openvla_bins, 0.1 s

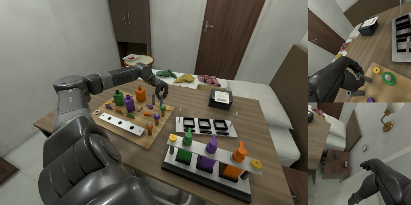R 489 239 -2, 3 78 62, 81 -39 44, 96, tips 15 -12 123, 21 106 124, 4 106 125, -13 107 122, -28 104 102. L 45 -31 773, 3 78 63, -84 36 -41, 10, tips 15 -34 124, 24 -58 125, 6 -59 125, -10 -40 61, -21 -40 55. Base. Head 54 37. Camera 1393, -3 -78 -62

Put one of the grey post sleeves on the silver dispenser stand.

128 128 128 128 128 128 255 128 128 128 128 128 128 128 128 128 128 128 128 128 128 128 128 128 128 128 128 128 0 128 128 128 128 128 128 128 128 128 128 128 128 128 128 128 128 128 128 128 128
